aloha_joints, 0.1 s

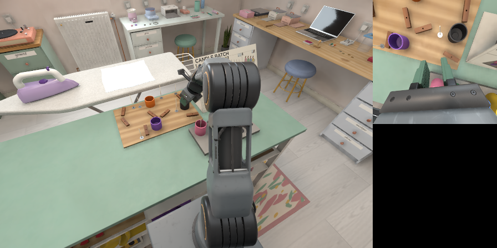R joints 22 28 96 31 40 113, 581 -145 156, 42 18 -89, 40 -92 0, 28. Torso joints 461. Base. Head -26 48. Camera 11 132 687, 60 -29 -74, -44 -90 0
[0.385, 0.490, 1.684, 0.534, 0.694, 1.980, 0.30, 0.461, 0.000, 0.000, 0.000, -0.455, 0.838]

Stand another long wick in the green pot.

[0.324, 0.610, 1.489, 0.470, 0.719, 2.147, 0.30, 0.461, 0.000, 0.000, 0.000, -0.455, 0.838]
